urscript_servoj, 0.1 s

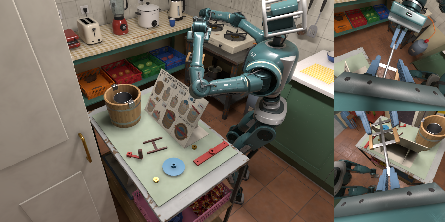R joints 103 35 -81 92 -53 72 -44, 451 -14 1206, -8 66 -74, 98 21 7, 7. L joints 86 40 -43 108 -78 88 1, 435 78 1265, 23 -66 -71, -94 -33 0, 46. Torso joints 436. Base. Camera 49 1302 1835, 33 -69 -64, -91 -42 0
servoj([1.7958, 0.6115, -1.4051, 1.6144, -0.9285, 1.2640, -0.7667]) # right
rq_move(238) # right
servoj([1.4943, 0.6926, -0.7556, 1.8806, -1.3688, 1.5337, 0.0104]) # left
rq_move(148) # left
set_torso([0.436])
set_base([0.000, 0.000, 0.0000])

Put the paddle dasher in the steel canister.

servoj([1.7788, 0.6411, -1.3853, 1.6120, -0.9832, 1.2420, -0.8836]) # right
rq_move(255) # right
servoj([1.5264, 0.7471, -0.7504, 1.9057, -1.4128, 1.5386, 0.1255]) # left
rq_move(126) # left
set_base([0.000, 0.000, 0.0001])
